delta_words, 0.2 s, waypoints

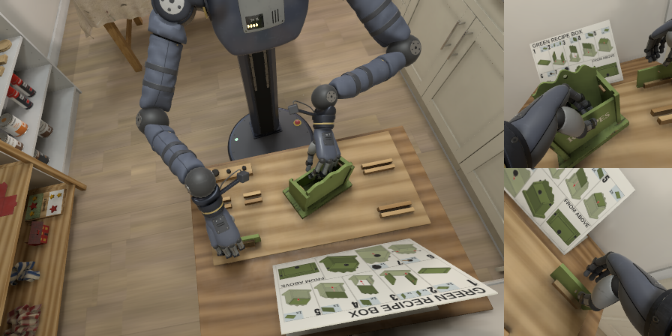R -143 776 141, -3 100 -5, 41 -3 -91, 33, tips 15 23 124, 21 71 125, 4 70 126, -13 71 121, -27 72 109. L 89 778 338, -32 88 -34, -33 24 91, 11, tips 17 -33 124, 21 -61 127, 5 -58 125, -12 -53 122, -28 -55 109. Camera 1685, -11 90 42, 99 12 0

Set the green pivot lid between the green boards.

R right 0t500500500i500501501m500500500r500500500l500500500 L up 20 away 9 tipaway 0 open 17t499509500i500491499m500490501r500487500l499487500
